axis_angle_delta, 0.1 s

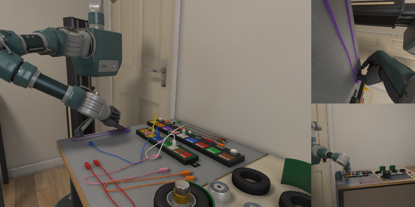R 287 -106 13, 36 70 -61, -89 45 -1, 7, tips 15 31 125, 15 63 125, 7 43 74, -10 40 66, -21 39 59. Base. Camera 810 -708 293, -50 84 -21, 86 52 3

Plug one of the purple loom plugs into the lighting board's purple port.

position: 0.0 0.0 0.0; gripper: 0.6; thumb: 0.0 0.0 0.0; index: 0.0 0.0 0.0; middle: -0.1 0.0 0.0; ring: 0.0 0.0 0.0; little: 0.0 0.0 -0.1
base: 0.0 0.0 0.0
